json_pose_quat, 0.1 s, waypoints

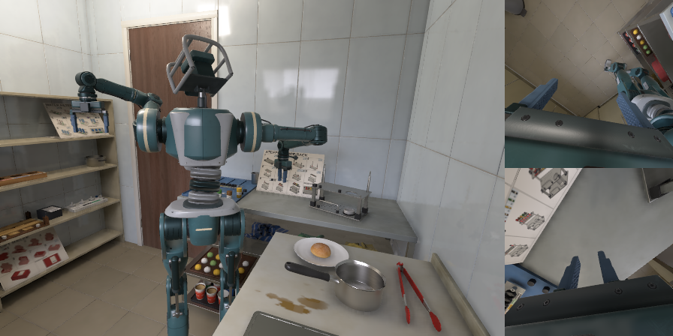R 320 -473 132, -1 -1 -100, -93 -37 1, 34. L 154 472 425, 0 0 -100, 0 -100 0, 110. Base. Camera -1057 14 519, 95 -21 -22, -21 -98 3
{"right": {"position": [0.320, -0.473, 0.132], "rotation": [0.006, 0.828, -0.561, 0.000], "gripper": 0.034}, "left": {"position": [0.154, 0.472, 0.425], "rotation": [0.000, -1.000, 0.000, 0.000], "gripper": 0.110}, "base": [0.000, 0.000, 0.000]}

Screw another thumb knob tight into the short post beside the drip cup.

{"right": {"position": [0.376, -0.415, 0.109], "rotation": [0.003, 0.877, -0.481, 0.000]}, "base": [0.000, 0.000, -0.001]}
